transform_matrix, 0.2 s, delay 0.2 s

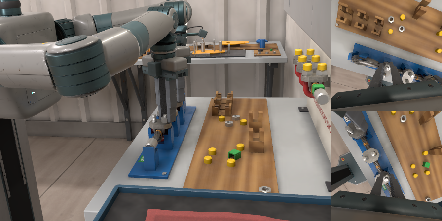R 543 -62 92, 0 0 -100, 86 -51 0, 23. L 534 125 92, 1 0 -100, 51 -86 1, 23. Camera 818 -1006 447, -27 91 -33, 96 26 -6
right matrix: 0.514 0.858 -0.001 0.543 0.858 -0.514 -0.002 -0.062 -0.003 0.000 -1.000 0.092; gripper: 0.023
left matrix: 0.862 0.507 0.006 0.534 0.507 -0.862 -0.003 0.125 0.003 0.005 -1.000 0.092; gripper: 0.023

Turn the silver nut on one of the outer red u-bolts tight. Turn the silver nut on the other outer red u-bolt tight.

right matrix: 0.997 0.071 0.001 0.546 0.071 -0.997 -0.006 -0.067 0.001 0.006 -1.000 0.091; gripper: 0.000
left matrix: 0.981 -0.194 0.001 0.535 -0.194 -0.981 -0.004 0.121 0.002 0.004 -1.000 0.092; gripper: 0.000
